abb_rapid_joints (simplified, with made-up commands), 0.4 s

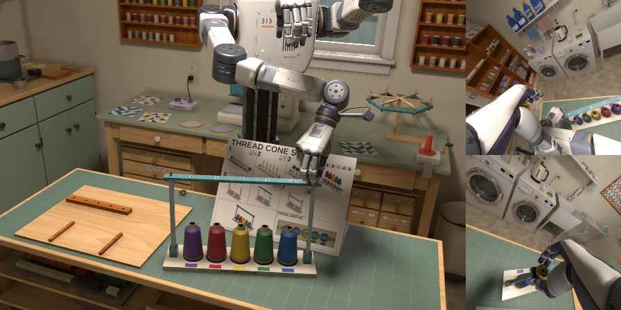R joints 78 1 -93 59 46 -92 107, 667 -18 291, 0 -1 -100, 69 -72 1, 29, tips 15 25 124, 24 70 125, 6 69 125, -10 41 58, -22 41 53. L joints 111 2 -77 78 72 -98 73, 558 -95 635, 0 0 -100, -100 0 0, 96, tips 15 12 123, 21 -106 124, 4 -106 125, -13 -107 122, -28 -104 102. Torso joints 925. Base. Camera 1734 -420 840, -90 15 -40, 16 99 2
T_ROB_R: MoveAbsJ [78.3,1.4,-92.6,59.4,45.6,-92.4,106.9], v10, fine, tool0;
T_ROB_R: g_MoveTo 29.1;
T_ROB_R: Set_thumb [14.5,25.1,124.0];
T_ROB_R: Set_index [23.6,69.5,125.4];
T_ROB_R: Set_middle [5.7,69.0,124.8];
T_ROB_R: Set_ring [-9.7,41.0,57.6];
T_ROB_R: Set_little [-22.2,40.7,52.7];
T_ROB_L: MoveAbsJ [110.9,1.9,-77.2,77.7,71.5,-98.0,72.8], v10, fine, tool0;
T_ROB_L: g_MoveTo 96.0;
T_ROB_L: Set_thumb [15.1,12.0,123.1];
T_ROB_L: Set_index [21.1,-105.7,124.2];
T_ROB_L: Set_middle [4.0,-106.2,125.3];
T_ROB_L: Set_ring [-12.5,-106.9,121.6];
T_ROB_L: Set_little [-28.1,-104.4,102.2];
Set_torso [925.3];
Set_base [0.0,0.0,0.0];

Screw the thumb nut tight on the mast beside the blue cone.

T_ROB_R: MoveAbsJ [80.1,17.5,-95.7,77.6,48.0,-62.0,68.2], v200, fine, tool0;
T_ROB_R: g_MoveTo 30.3;
T_ROB_R: Set_thumb [14.6,24.7,124.0];
T_ROB_R: Set_index [23.6,69.6,125.4];
T_ROB_R: Set_middle [6.7,70.2,124.8];
T_ROB_R: Set_ring [-9.8,40.2,65.4];
T_ROB_R: Set_little [-21.4,39.7,56.4];
T_ROB_L: MoveAbsJ [110.8,2.1,-77.2,77.9,71.5,-98.0,72.7], v10, fine, tool0;
